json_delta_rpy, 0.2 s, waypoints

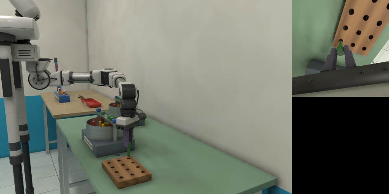R 595 -439 920, 0 -1 -100, -77 -64 0, 20. Base. Camera 322 -1365 1290, 35 92 -17, 94 -35 1

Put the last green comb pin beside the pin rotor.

{"arm": {"position": {"x": -1.7, "y": 9.0, "z": 53.2}, "rotation": {"roll": 0.1, "pitch": 0.0, "yaw": 0.0}, "grip": 0.09}, "base": {"forward": -0.1, "left": 0.0, "turn_left": 0.0}}
